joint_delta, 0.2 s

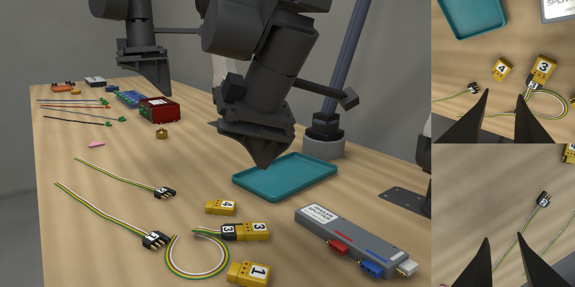R joints 18 12 81 81 80 43, 342 -148 175, 5 20 -98, 41 89 20, 33. L joints 18 5 101 60 66 -5, 331 143 122, 8 -45 -89, 45 81 -37, 34. Camera 634 476 305, -52 -78 -35, -83 56 -2

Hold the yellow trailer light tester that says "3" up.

L508506500496531498515
